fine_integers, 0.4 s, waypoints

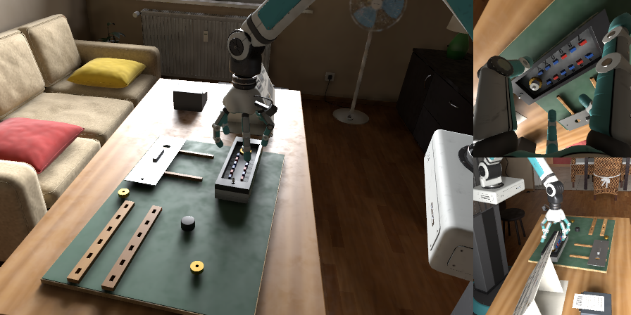R 590 -155 117, -2 -1 -100, 98 18 -2, 106, tips 0 -61 147, 111 -36 131, 36 49 147, -36 49 147, -113 -37 129. Base. Camera 296 655 591, 30 -79 -53, -92 -38 5
59011,-15457,11710,-20049,-24091,268,10622,0,-6110,14704,11067,-3585,13121,3580,4942,14678,-3611,4943,14698,-11271,-3679,12904,0,0,0

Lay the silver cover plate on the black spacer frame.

59170,-16175,11471,-20038,-24062,240,10679,0,-6127,14703,11344,-3651,12769,3656,5038,14670,-3642,4965,14698,-11321,-3705,12942,2128,-8025,19
